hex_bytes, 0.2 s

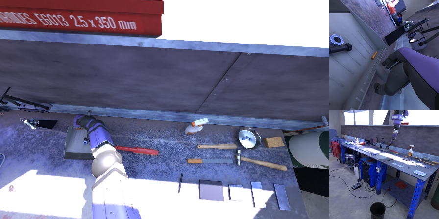R -557 785 200, -12 95 29, -99 -12 -1, 54, tips 15 13 122, 21 82 123, 4 82 123, -13 83 119, -28 84 106. Base. Head 5 69. Camera 1712, 0 93 36, 100 0 0

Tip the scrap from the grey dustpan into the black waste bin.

8008008008008008008247FF81C8008007E58008007DF8008007D68008007E0805800800800800800
